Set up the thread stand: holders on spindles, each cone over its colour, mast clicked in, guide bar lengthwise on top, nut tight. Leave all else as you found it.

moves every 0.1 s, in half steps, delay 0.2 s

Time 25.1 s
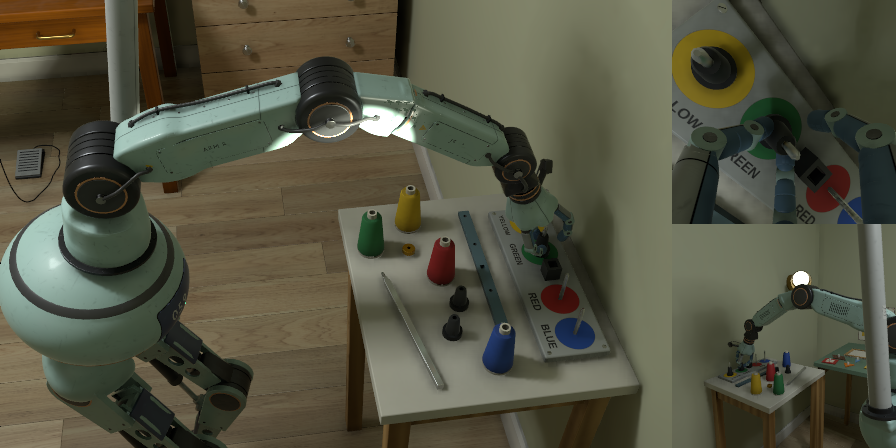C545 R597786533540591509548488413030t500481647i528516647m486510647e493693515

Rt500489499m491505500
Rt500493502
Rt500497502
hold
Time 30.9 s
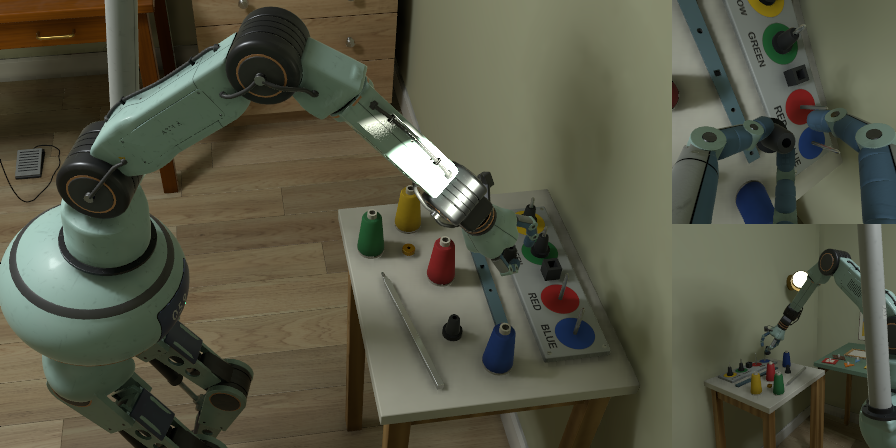C545 R575763503552581527571477433030t500481647i528516647m486510647e475660495

R560500502504538500500
R560500502504538500500
R558504503505538502500
R553512501505536502500
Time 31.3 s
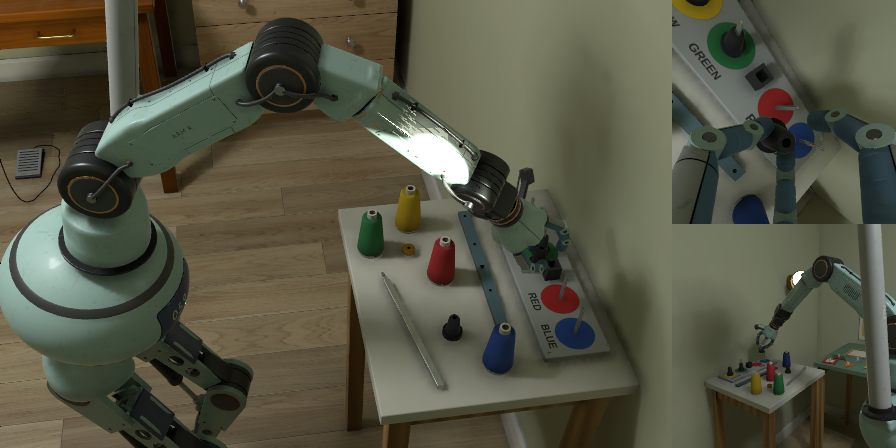C545 R589764503556581515551481416030t500481647i528516647m486510647e480666499

R546518501504534503500
R525514500503520501500
R509504500
hold
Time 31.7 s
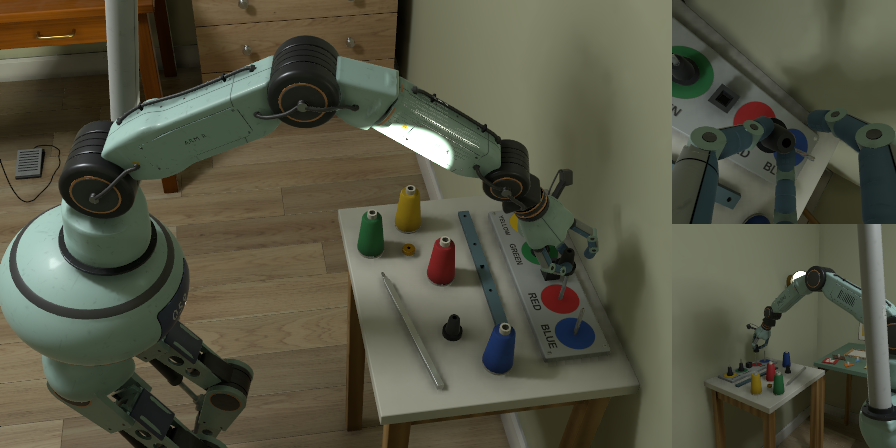C545 R600766503557582503527485405030t500481647i528516647m486510647e487676502

hold
R500502500
hold
R500500500500502500500
